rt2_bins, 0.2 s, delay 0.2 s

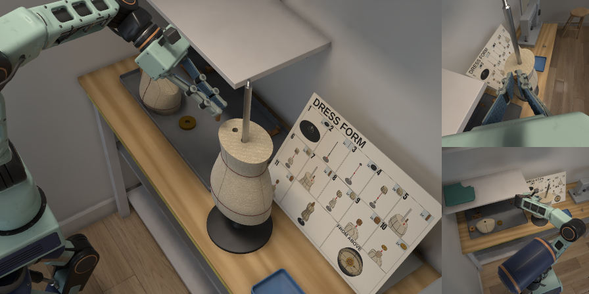R 472 -161 378, 38 -68 -63, -87 -49 0, 10. Base. Camera 22 -837 1168, 38 54 -75, 83 -56 1

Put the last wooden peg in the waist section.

0 136 114 128 128 128 128 255 128 128 128
